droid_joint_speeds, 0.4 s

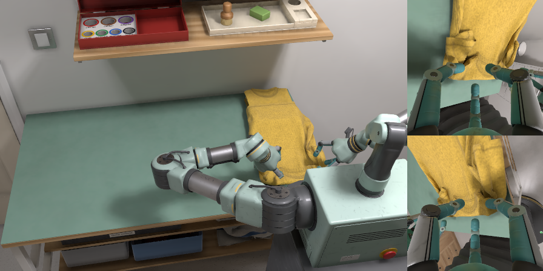R joints 109 40 -128 141 56 -50 -81, 398 -82 857, 33 45 -83, -73 -44 -53, 45, tips 0 -31 147, 26 16 147, -26 15 146. L joints 70 51 -79 141 -144 79 26, 399 95 856, 32 -47 -82, 64 -53 55, 46, tips 0 30 146, 27 -15 147, -27 -15 146. Torso joints 283. Base. Camera -551 503 1993, 70 -11 -70, -14 -99 1

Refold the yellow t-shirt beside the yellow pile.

[0.34, 0.06, 0.00, 0.04, 0.23, 0.04, -0.06, 0.68, 0.000, 0.000, 0.000, 0.000, 0.000, 0.000, 0.000, 0.000, 0.000, 0.22, 0.05, 0.16, 0.02, 0.19, 0.11, -0.04, 0.68, 0.000, 0.000, 0.000, 0.000, 0.000, 0.000, 0.000, 0.000, 0.000, 0.000, 0.000, 0.000, 0.000]
